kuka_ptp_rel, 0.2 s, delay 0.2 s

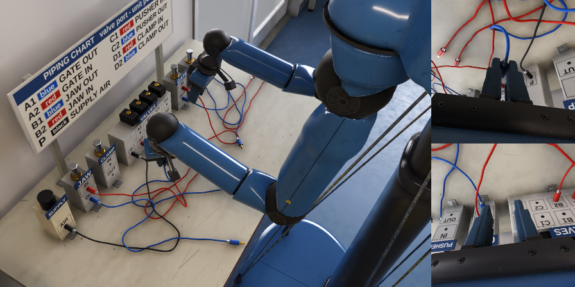R joints -16 10 100 -4 -94 13, 535 -98 143, 28 1 -96, -4 100 0, 34. L joints -1 1 104 15 -92 -47, 488 151 116, 22 -26 -94, 77 64 0, 12. Torso joints 715. Base. Camera 42 733 1030, 29 -59 -76, -87 -49 4

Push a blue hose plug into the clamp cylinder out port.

R: PTP_REL {A1 0.00, A2 -0.02, A3 0.05, A4 0.00, A5 -0.02, A6 0.00}
L: PTP_REL {A1 0.42, A2 2.33, A3 -2.69, A4 -5.47, A5 2.68, A6 15.52}
L: GRIP(7.2)
